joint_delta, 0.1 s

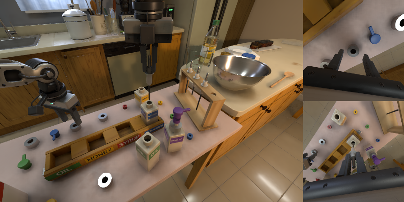R joints 132 18 -119 82 -49 85 67, 462 -83 262, 0 0 -100, -26 -97 0, 15. L joints 105 37 -121 84 -75 71 14, 510 219 50, 0 0 -100, 46 89 0, 54. Torso joints 401. Base. Camera 123 -18 424, 75 -16 -64, -21 -98 0

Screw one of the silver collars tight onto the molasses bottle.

R498500499502499497501496 L501500500500500501500500 B500500500
